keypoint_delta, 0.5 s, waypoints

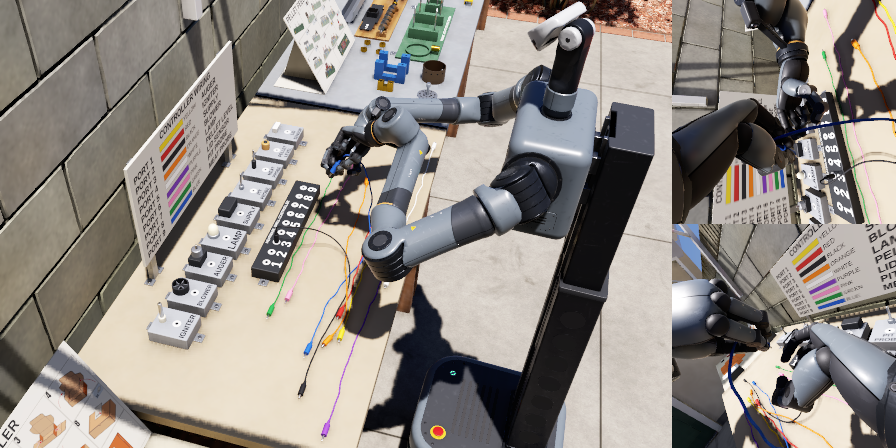R 51 1165 1499, 13 28 -95, -99 -4 -14, 11, tips 18 27 108, 26 65 109, 6 44 74, -13 40 66. L 39 1111 1478, -58 79 -21, 32 -2 -95, 3, tips 17 -35 123, 24 -54 124, 6 -55 125, -14 -43 56. Base. Camera 1361, 2 66 75, 100 -3 0

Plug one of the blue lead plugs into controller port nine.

R562482482475562524466569536t500500500i500500500m500500500r500501499 L444500548540531532544529524t501488497i500504499m500507497r500501501 B500500500
